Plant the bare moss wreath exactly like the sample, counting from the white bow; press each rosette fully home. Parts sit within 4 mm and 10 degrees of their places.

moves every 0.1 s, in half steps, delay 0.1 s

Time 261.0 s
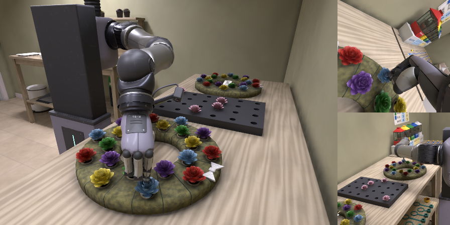C524 R492566318500600500509500400000t518537568i514540605m505536563r492533555e496522416

R455486572500506500500i500498499
R463502553
R476516532500502502500
R489530515
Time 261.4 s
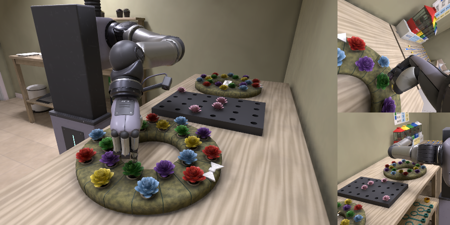C524 R485563329500600499505499400000t518537568i514541605m505536563r492533555e506521423

R497538507
R499534504
R499534506i499504502
Ri499504502
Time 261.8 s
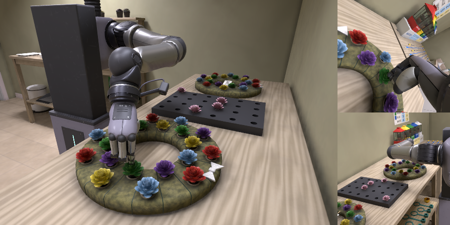C524 R484566330499600498505498400000t518537568i515539604m505536563r492533555e507521423

R501532504i499503501
R501530504i499503501
Ri500503501
Ri500503501
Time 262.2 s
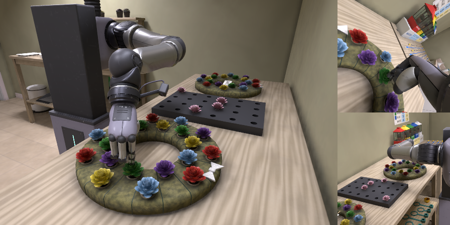C524 R484566330499600498505498400000t518536568i515536603m505536563r492533555e506522423

R501526504i499504501
R501506506
R502482508
R500452518i499504502
R495418532
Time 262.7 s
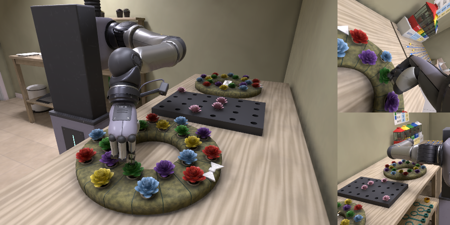C524 R484566330500600500505500400000t518536568i515538604m505536563r492533555e506521423

R489394560
R484386584
R485388604
R483394615
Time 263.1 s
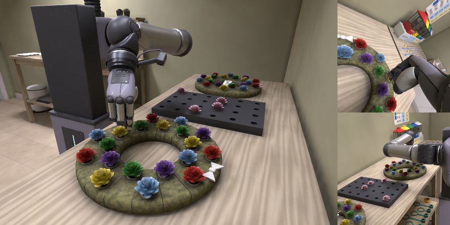C524 R483551338500600500505500400000t518537568i514541605m505536563r492533555e512516428

R481404615
R481418607
R484436586
R489456562
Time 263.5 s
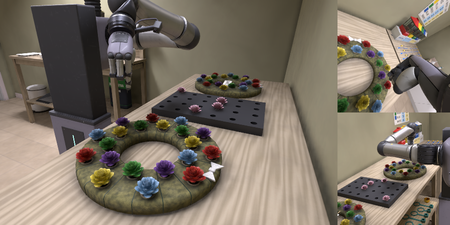C524 R480534357500600499505499400000t518537568i514541605m505536563r492533555e519511437

R493474534
R498488517
hold
hold
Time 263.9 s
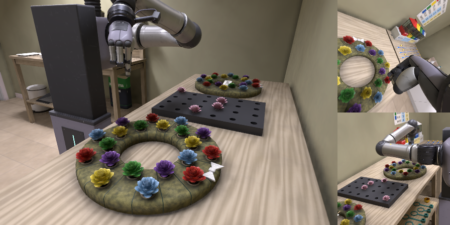C524 R478529365500600500505500400000t518537568i514541605m505536563r492533555e521510440

hold
Rt500501502i500502501
Rt499499515i499514503m500501510r500499504
Rt497484532i500531503m499512529r499501521
Rt496464534i502538500m498531539r498523542
Rt496456521i503535497m499549531r498546542
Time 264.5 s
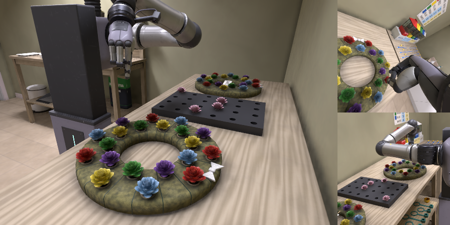C524 R479529365499600500505500400006t516531591i514559608m504540583r491532569e521510440

Rt498468506i504523496m500538515r499554524
Rt499482498m500523502r500534506
Ri501506498m500511499r500518498
hold
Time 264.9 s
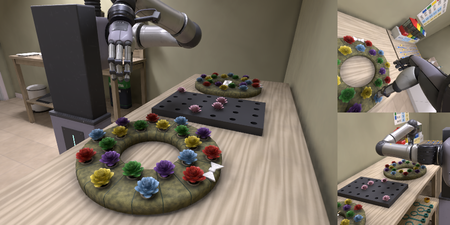C524 R478529365499600500505500400080t513492604i518588605m504585605r490585603e521510440

R498498502
hold
hold
hold
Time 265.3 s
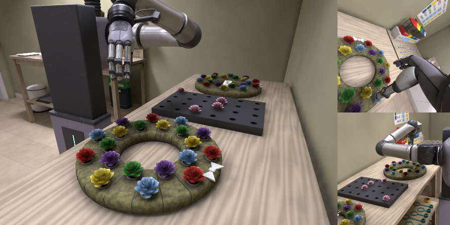C524 R478529365499600500505500400080t513490603i517587605m504590605r490590602e521510440

hold
hold
hold
hold
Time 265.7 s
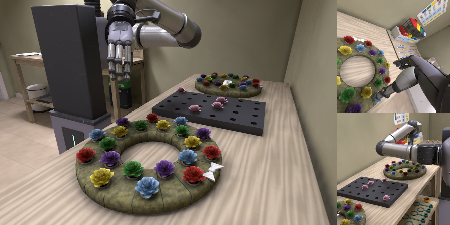C524 R478529365499600500505500400080t513490603i517587605m504590605r490590602e521510440

hold
hold
hold
hold
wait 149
done
